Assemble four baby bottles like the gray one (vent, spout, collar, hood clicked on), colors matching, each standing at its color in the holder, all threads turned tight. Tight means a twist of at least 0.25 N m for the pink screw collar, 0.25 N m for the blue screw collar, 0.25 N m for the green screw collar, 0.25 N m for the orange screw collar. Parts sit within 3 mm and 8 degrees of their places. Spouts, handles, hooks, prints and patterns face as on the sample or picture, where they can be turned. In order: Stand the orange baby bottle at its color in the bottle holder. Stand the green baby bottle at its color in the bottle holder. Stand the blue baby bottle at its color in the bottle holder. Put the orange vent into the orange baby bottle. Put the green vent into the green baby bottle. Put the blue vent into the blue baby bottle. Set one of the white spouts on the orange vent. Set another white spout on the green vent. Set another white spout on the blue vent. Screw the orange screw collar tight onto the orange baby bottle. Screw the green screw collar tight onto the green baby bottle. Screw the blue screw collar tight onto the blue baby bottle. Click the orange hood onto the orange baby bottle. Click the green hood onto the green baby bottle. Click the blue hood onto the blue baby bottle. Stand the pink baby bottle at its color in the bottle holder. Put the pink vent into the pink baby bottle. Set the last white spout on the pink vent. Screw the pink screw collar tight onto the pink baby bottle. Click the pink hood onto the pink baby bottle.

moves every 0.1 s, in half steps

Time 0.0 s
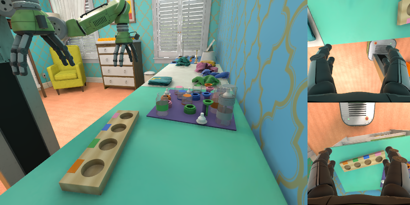C524 R413517369500600500544500590126t518426647i518574647m482574647r482426647e343482350 L460529456500600500456500410126t518574647i518426647m482426647r482574647e388486439

R497500499 L497498499
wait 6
B500501498
B499505490
B497512478
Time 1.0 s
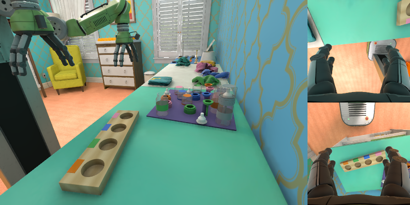C524 R412517369500600500544500590126t518426647i518574647m482574647r482426647e343482350 L461528455500600500456500410126t518574647i518426647m482426647r482574647e388486439

B496520466
B495527455
B494532445
R502498506 B493536436
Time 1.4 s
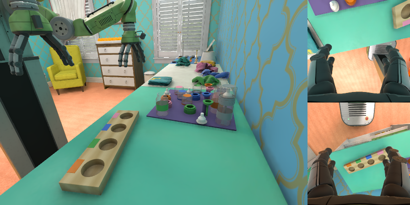C524 R410517370500600500557500582126t518426647i518574647m482574647r482426647e340482360 L471528449500600500443500418126t518574647i518426647m482426647r482574647e396486443

B493540429
B493544423
B493545420
B493546420
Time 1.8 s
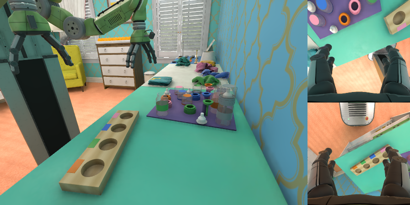C524 R408516373500600500574500567126t518426647i518574647m482574647r482426647e336482379 L484528436500600500426500433126t518574647i518426647m482426647r482574647e409486447

B493545421
L500500500 B493544424
B493541428
B493537435
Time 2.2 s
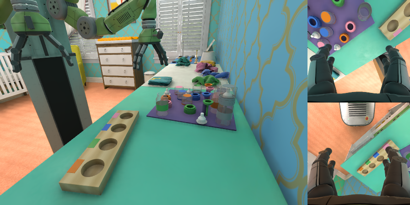C524 R406516376500600500587500550126t518426647i518574647m482574647r482426647e338482398 L495529421500600500413500450126t518574647i518426647m482426647r482574647e424486448

B494531444
B495526453
B496520465
B497513477
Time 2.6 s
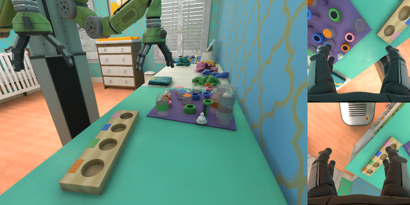C524 R405516378500600500592500538126t518426647i518574647m482574647r482426647e340482409 L499529411500600500408500462126t518574647i518426647m482426647r482574647e433486447

B499506489
hold
hold
hold
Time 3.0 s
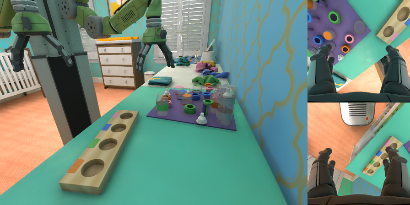C524 R405517378500600500593500537126t518426647i518574647m482574647r482426647e341482411 L499529410500600500407500463126t518574647i518426647m482426647r482574647e434486446

hold
hold
R499502503 L499502503
R498514501e500514500 L498514501e500514500
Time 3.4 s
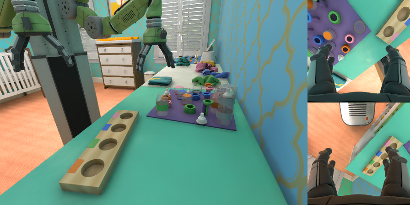C524 R405517378500600500593500537126t518426647i518574647m482574647r482426647e341482410 L499529410500600500407500463126t518574647i518426647m482426647r482574647e434486446

R497530499e500530500 L497530499e500530500
R497540499e500542500 L497540499e500540500
R498538501e500540500 L498536501e500540500
R498526501e500528500 L498524501e500530500
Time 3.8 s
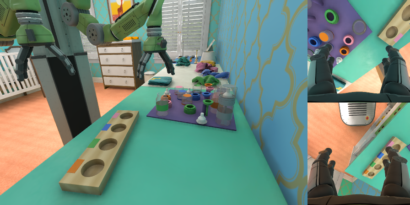C524 R405524378500600500593500537126t518426647i518574647m482574647r482426647e341489410 L499536410500600500407500463126t518574647i518426647m482426647r482574647e434494446

hold
hold
hold
L497500502
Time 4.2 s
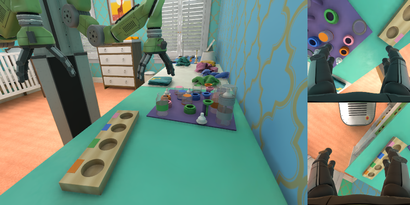C524 R405525378500600500593500537126t518426647i518574647m482574647r482426647e341491410 L499537410500600500407500463126t518574647i518426647m482426647r482574647e434495446

hold
R498502501498500501500t500504500i500496500m500496500r500504500 L501500502t500495500i500505500m500505500r500495500
R503508501491498504500t500510500i500490500m500490500r500510500 L506500498500502500500t500490500i500510500m500510500r500490500
R508514497482496505500t500512500i500488500m500488500r500512500 L514500496t500488500i500512500m500512500r500488500
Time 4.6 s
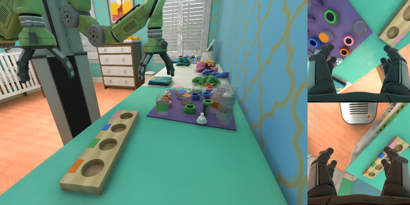C524 R405526378499600498593502538123t518430647i518569647m482569647r482431647e341491411 L499538410500600500407500463122t518569647i518431647m482431647r482569647e434495446

R516518492473494506500t500510500i500489500m500489500r500511500 L520502494500504500500t500490500i500511500m500511500r500489500
R522520486467492505500t500507500i500489500m500489500r500511500 L524502494500504500500t500493500i500511500m500511500r500489500
R528520484465488501500t500506500i500489500m500489500r500511500e508524505 L529502493499506498500t500495500i500511500m500511500r500489500
R533516481466486498500t500505500i500489500m500489500r500511500 L533504493499506498500t500495500i500511500m500511500r500489500
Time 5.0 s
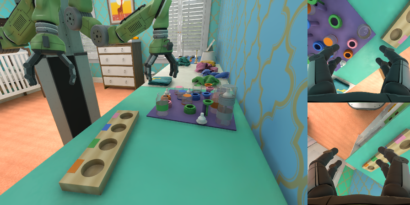C524 R411531374497596473589515542095t518443647i518553647m482553647r482447647e343496411 L506539408500600500406500467095t518557647i518446647m482446647r482554647e439496444

R536510479466484496500t500506500i500489500m500489500r500511500 L539504494500508500500t500494500i500511500m500511500r500489500
R538504478466482496500t500507500i500489500m500489500r500511500 L542504494500508500500t500493500i500511500m500511500r500489500
R540504477468478495500t500508500i500490500m500490500r500510500 L543504496499508498500t500492500i500511500m500511500r500489500
R543502475468478495500t500509500i500496500m500496500r500504500 L542504494499508498500t500491500i500512500m500512500r500488500
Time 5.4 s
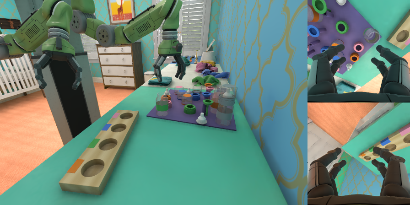C524 R420532368504587451584524550074t518451647i518541647m482541647r482459647e345502412 L515540407500600500404500472074t518549647i518459647m482459647r482541647e447496440

R542498473470476493500t500509500i500496500m500496500r500504500 L542504492499508498500t500491500i500512500m500512500r500488500
R542494473471476495500t500509500 L542502492499508498500t500491500i500512500m500512500r500488500
R542494473471474495500t500506499i500484497m500484497r500516497 L541502493501508497500t500491500i500505500m500505500r500495500
R542492473471474495500t500500499i500499500m500499500r500501500 L541504493502508499500t500489500i500505500m500505500r500495500
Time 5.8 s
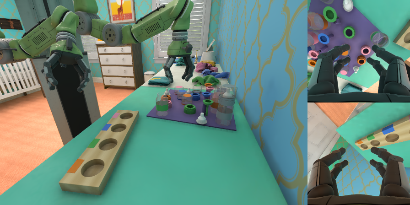C524 R430531362517575436575533558056t518461647i518533646m482533646r482467646e346506412 L524541405500600500402500478052t518538647i518470647m482470647r482530647e455496437

R540492469472474497500t500501500 L541504490500508500500t500488500
R540490469471474500500 L542502492499508498500t500491498i500517496m500517496r500483496
R538490471471474500500i500503500m500503500r500497500 L542504492499508498500t500498500i500501500m500501500r500499500
R538488471471472500500 L542504492499508498500t500499500
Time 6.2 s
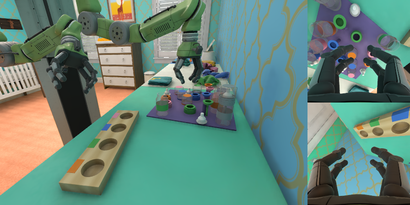C524 R438529356528562427565543562061t518461647i518538647m482538647r482462647e346509412 L532542403499600500401499483032t518528646i518480645m482480645r482520645e463494434

R535486470471474502500 L542502492499508498500
R534486471471474502500 L541502493499508498500
R532484472471476502500 L541504493499508498500
R530484473469476503500 L542504492499508498500
